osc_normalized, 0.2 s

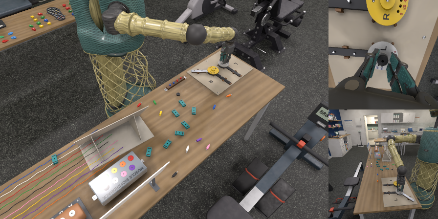R 815 37 64, 0 0 -100, -64 77 0, 31. Base. Camera 605 -1424 1232, -11 60 -79, 98 19 0

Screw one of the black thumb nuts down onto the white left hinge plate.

[0.001, -0.004, 0.007, 0.000, 0.003, 0.072, 0.63, 0.000, 0.000, 0.000]
